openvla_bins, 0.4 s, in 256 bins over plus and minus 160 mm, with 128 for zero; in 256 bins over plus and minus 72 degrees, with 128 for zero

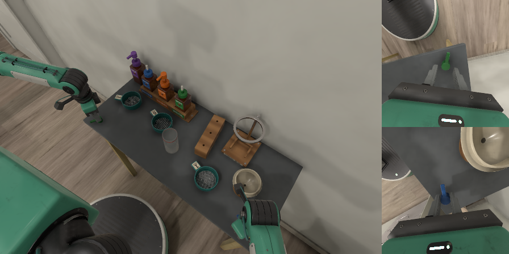R 176 325 728, 1 51 86, 85 -46 26, 24. L -405 -52 946, 0 51 86, -48 -76 45, 40. Base. Camera 1617, 0 -51 -86

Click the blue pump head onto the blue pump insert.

110 76 98 128 123 119 26 128 128 128 128 128 128 93 128 128 128
